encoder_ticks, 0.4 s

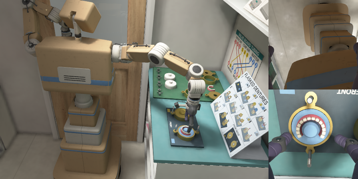R joints 58 144 -132 49 -51 60 5, -330 -648 86, 0 0 -100, 100 3 0, 70, tips 0 -43 146, 0 43 147. L joints 139 19 -80 140 -65 46 -45, 184 129 172, 0 0 -100, 0 -100 0, 126, tips 0 75 146, 0 -74 147. Torso joints 432. Base. Camera -1212 -399 895, 82 4 -57, 7 -100 4
2707,3684,549,2609,1464,2727,2108,70,0,-43,146,0,43,147,3631,2265,1134,3637,1311,2566,1539,126,0,75,146,0,-74,147,432,0,0,2048

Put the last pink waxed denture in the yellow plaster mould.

2611,3692,762,2729,1353,2658,2225,69,0,-43,146,0,43,147,3631,2265,1134,3637,1311,2566,1539,126,0,75,146,0,-74,147,432,0,0,2048
